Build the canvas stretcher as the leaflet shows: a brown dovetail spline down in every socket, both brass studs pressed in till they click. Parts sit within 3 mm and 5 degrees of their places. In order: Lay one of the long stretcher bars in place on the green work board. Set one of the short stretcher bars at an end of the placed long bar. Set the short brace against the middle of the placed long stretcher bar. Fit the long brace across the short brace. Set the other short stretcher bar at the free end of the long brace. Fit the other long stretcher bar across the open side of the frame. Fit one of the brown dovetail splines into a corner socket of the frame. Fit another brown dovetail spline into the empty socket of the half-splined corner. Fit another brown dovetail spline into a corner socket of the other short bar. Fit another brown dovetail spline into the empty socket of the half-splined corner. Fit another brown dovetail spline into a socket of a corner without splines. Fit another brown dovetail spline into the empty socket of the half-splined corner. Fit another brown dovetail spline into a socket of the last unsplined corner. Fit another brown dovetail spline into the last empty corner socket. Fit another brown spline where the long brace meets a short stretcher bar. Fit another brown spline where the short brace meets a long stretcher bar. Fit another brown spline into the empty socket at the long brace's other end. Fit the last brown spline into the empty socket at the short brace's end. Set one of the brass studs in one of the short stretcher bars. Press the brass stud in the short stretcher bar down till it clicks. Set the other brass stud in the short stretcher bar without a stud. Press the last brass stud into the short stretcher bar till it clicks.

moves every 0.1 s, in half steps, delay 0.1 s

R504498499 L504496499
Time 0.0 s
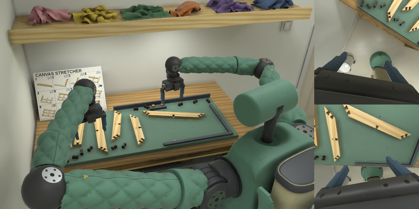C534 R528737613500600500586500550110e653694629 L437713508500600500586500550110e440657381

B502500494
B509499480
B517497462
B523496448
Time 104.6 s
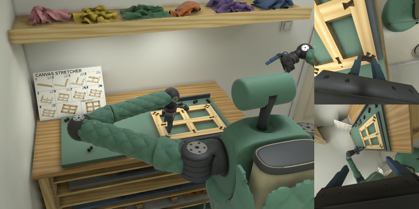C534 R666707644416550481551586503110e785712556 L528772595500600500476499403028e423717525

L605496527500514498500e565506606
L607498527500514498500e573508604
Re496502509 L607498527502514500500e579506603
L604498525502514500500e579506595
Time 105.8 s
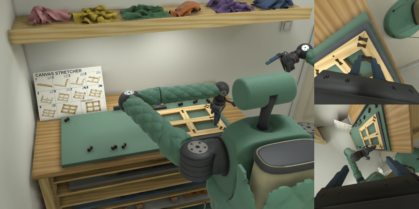C534 R666707644416550481551586503110e785712556 L596773613499600499451499413028e474719581

L519512502
Le507502505
hold
hold
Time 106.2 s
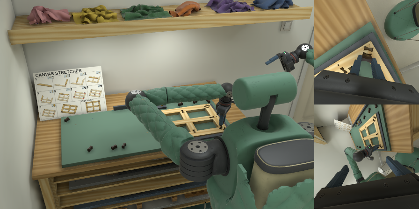C534 R666707644416550481551586503110e785712556 L602776615500600500450499413028e480720584

hold
hold
hold
L497498497
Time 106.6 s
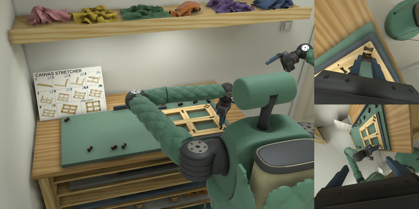C534 R666707644416550481551586503110e785712556 L602776615500600500450499413028e480719584

hold
hold
hold
L500506498502500498500
L499516496
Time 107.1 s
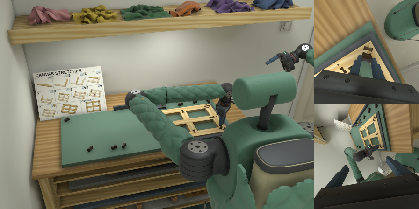C534 R666707644416550481551586503110e785712556 L602776615500600500450500413028e480720584

L497520497
L498516498
L500514498
L500512498
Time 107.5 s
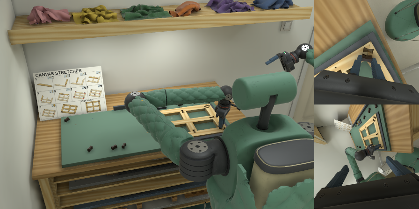C534 R666707644416550481551586503110e785712556 L602781615501600500450500413028e479723584

L500506498
hold
hold
L499504496
L499508496
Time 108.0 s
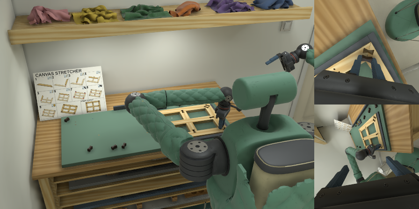C534 R666707644416550481551586503110e785712556 L602782615501600500450500413028e479724583

L500508498
L498502498500500500510
L498500498500500500508
hold
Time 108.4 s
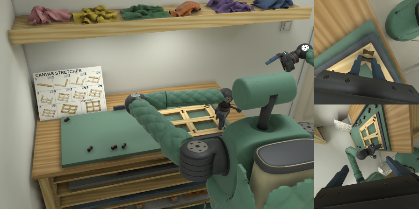C534 R666707644416550481551586503110e785712556 L602784615500600500450500413038e479725583

hold
L500492498
L500468500
L498442511500498500507
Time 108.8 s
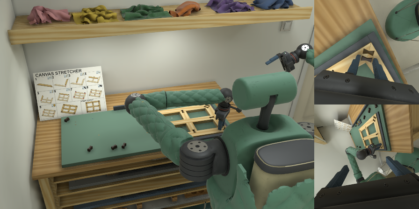C534 R666707644416550481551586503110e785712556 L602783615500600500450500413036e479723584

L494442545500486500500
L490454582500474500500e519478512
L487476604500466500500e526488515
L486488610500464500500e535494519
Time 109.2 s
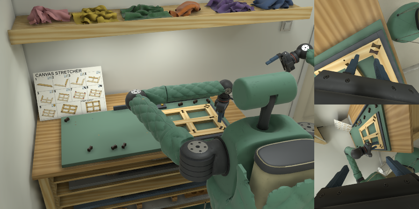C534 R666707644416550481551586503110e785712556 L601774624500600500459500409043e481719585

L485496614502462500500e539504520
L485496614502462500500e546502522
Re496506509 L485496614502460502500
L486498610502460502500
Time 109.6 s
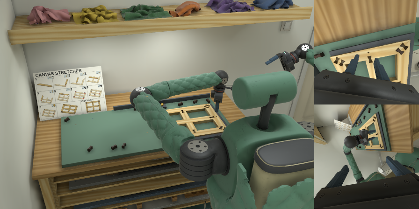C534 R666707644416550481551586503110e785711556 L598772649501600499485499401043e487717588

L487498612502462500500e562502527
L485496616502462500500
L485500612502464502500
L487504604502468502500
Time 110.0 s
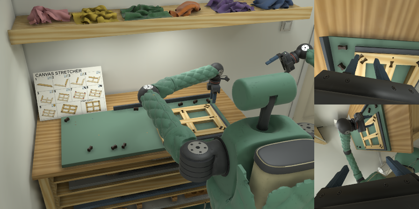C534 R666707644416550481551586503110e785713556 L596772673500600499513499401043e497717592

L488510581502478500500
L491516558502490500500e562510519
L495510530
hold
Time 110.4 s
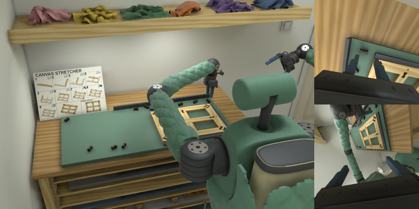C534 R666707644416550481551586503110e785712556 L593775691500600499529499404043e508718596

hold
hold
L500518498500498500500
L500540498500496500500
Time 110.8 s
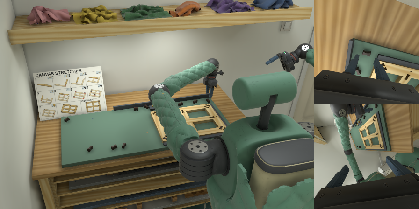C534 R666707644416550481551586503110e785712556 L593775693500600500529500404043e509718596

L499550496500496500500
L497544497
L497524497
hold
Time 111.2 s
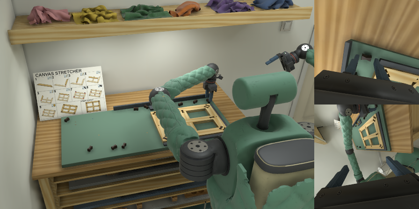C534 R666707644416550481551586503110e785712556 L593785693500600500531500405043e510723596

L500496498
L500496498500500500474
hold
hold
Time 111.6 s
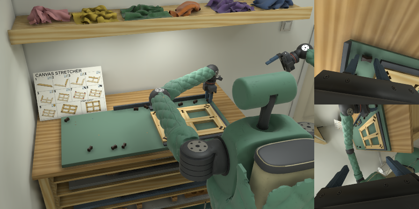C534 R666707644416550481551586503110e785712556 L593786693500600500531500405042e510724596

hold
L499492496
L499470496
L500444492500502500500e513474505
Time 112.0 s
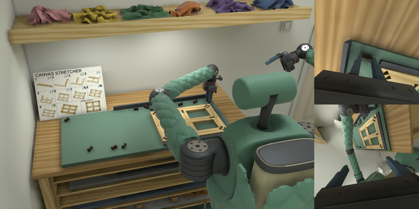C534 R666707644416550481551586503110e785712556 L593784693500600500531500405028e510723596

L504434464500510500500
L509440430500518500500
L511462405500528500500
L515480394500534500500e460500487
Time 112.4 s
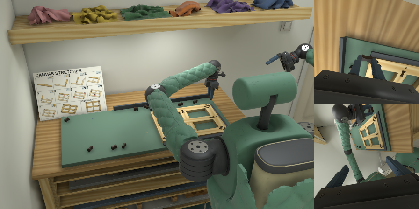C534 R666707644416550481551586503110e785712556 L595773681500600501520501402028e501717594

L517494387498536498500e462504486
L517496387498536498500e466504487
L518498389498536500500
L518498389498536500500
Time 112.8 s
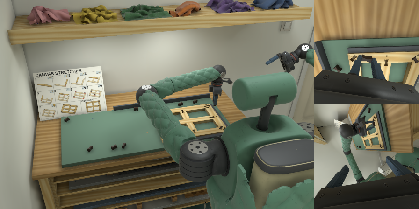C534 R666707644416550481551586503110e785713556 L599772658500600500494500400028e491717590

L517498385498538500500
L515500388500536500500e484508491
L515500388500536500500e486504493
L517498387498536498500e488504494
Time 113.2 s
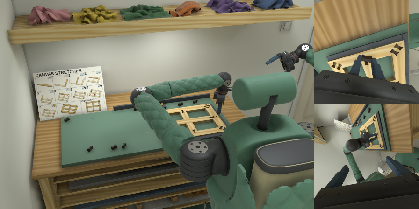C534 R666707644416550481551586503110e785712556 L602772638500600501471501404028e486718588

L518504389498532498500e493516495
L517502402498526500500e498512498
L511512424500516500500
L507520449
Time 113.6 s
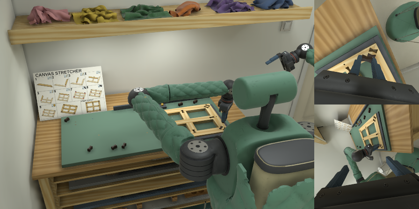C534 R666707644416550481551586503110e785711556 L606773616500600500451500413028e483718586

L502512475
hold
hold
hold
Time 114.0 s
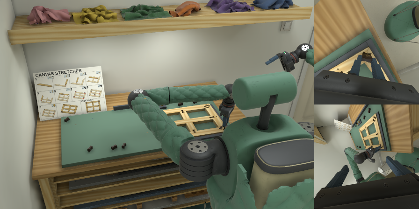C534 R666707644416550481551586503110e785712556 L606776612500600500450500413028e483720586

L499506496498502500500
L499516496
L498520498
L498516498
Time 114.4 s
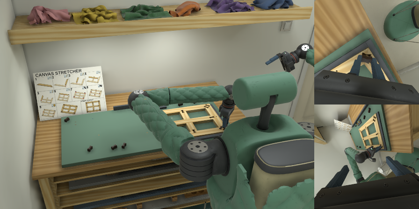C534 R666707644416550481551586503110e785712556 L606779612500600499450499414028e483722586

L498514498
L500512498
L500506498
L499500496
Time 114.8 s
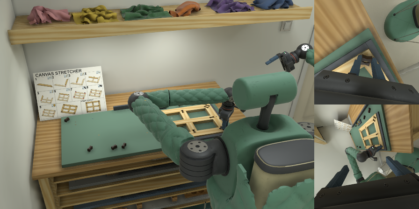C534 R666707644416550481551586503110e785712556 L606782612500600499450499414028e483723586

hold
hold
L500504498
L500510498
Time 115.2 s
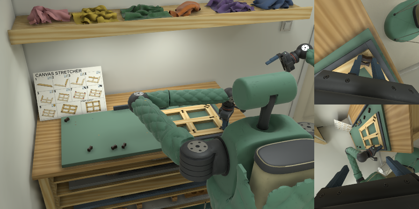C534 R666707644416550481551586503110e785712556 L606782612500600499450499414028e483724586

hold
L498502498500500500510
L498500498500500500508
hold
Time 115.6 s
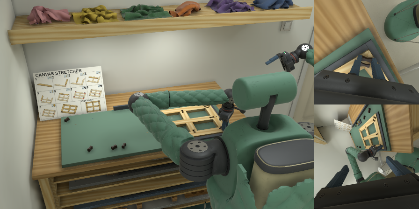C534 R666707644416550481551586503110e785712556 L606784612500600499450499414038e483725586

L499496496
L499492496
L497468497
L487444495502500500507
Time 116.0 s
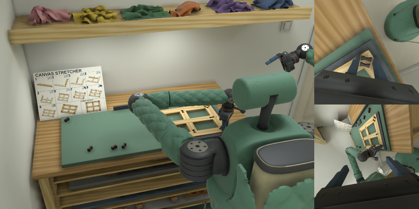C534 R666707644416550481551586503110e785712556 L606783612500600499450499414036e483725586

L454442486e463470482
L417456478500498500500e432472462
L393472473500494500500
L391486472500494500500
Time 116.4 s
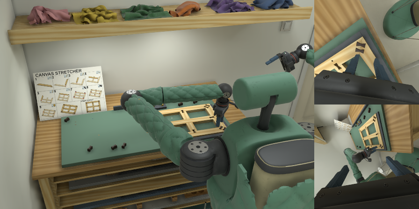C534 R666707644416550481551586503110e785712556 L594773609500600500451500413043e474718581

L391494472500494500500
L392498469498494500500
L392498469498494500500
L390498470500494500500e419500416
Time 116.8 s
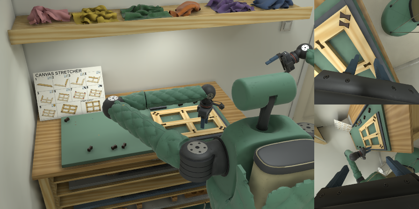C534 R666707644416550481551586503110e785712556 L571772603500600499455500411043e454718566

L389498470500494500500e425494413
L389498470500494500500e428498408
L387500471500492500500e430504401
Re494506512 L389496470500492502500e437498402
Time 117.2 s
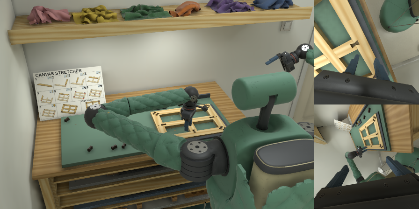C534 R666707644416550481551586503110e785712556 L548772597501600500459500409043e436717546

L393498471500494502500e440496401
L393500471500494500500e451500400
L387496472500494500500e453496394
L389498470500494500500
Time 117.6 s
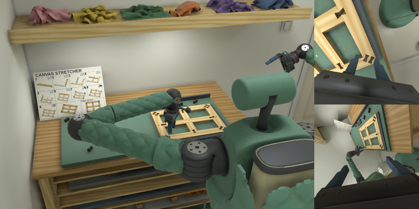C534 R666707644416550481551586503110e785712556 L525772591500600500463500407043e422716522

L386498469500494500500
L386498469500494500500
L391498472500494502500
L389498472500492502500
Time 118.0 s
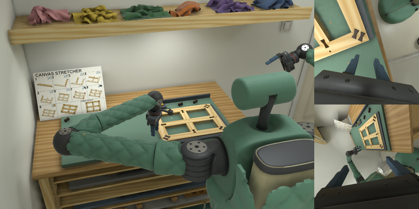C534 R666707644416550481551586503110e785712556 L501772585501600500467500405043e414716498

L391498472500494500500
L386498469500494500500
L392500469500494500500
L395504473
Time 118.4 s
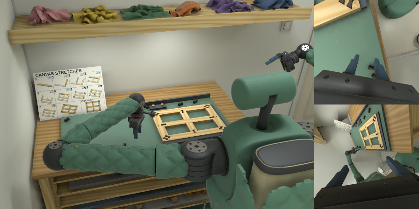C534 R666707644416550481551586503110e785712556 L478772579501600500472500404043e410715475

L419510477
L443516484500498502500
L469512491
hold
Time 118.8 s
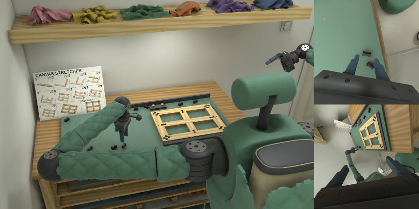C534 R666707644416550481551586503110e785712556 L462775575500600500474500404043e410715461

hold
hold
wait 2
L502498500
hold
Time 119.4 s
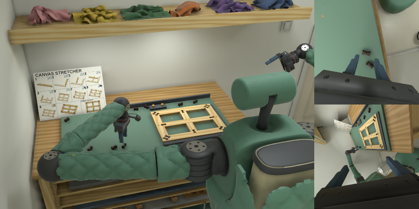C534 R666707644416550481551586503110e785712556 L462775575500600500474500403043e410715460

hold
hold
L500518498500502500500
L500540500
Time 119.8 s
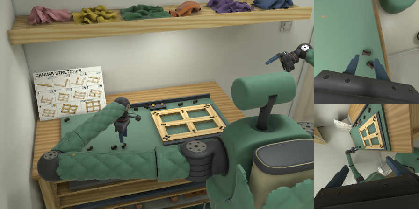C534 R666707644416550481551586503110e785712556 L462775575500600500474500403043e410715460

L500548500e497504515
L500544498
L500524498
hold
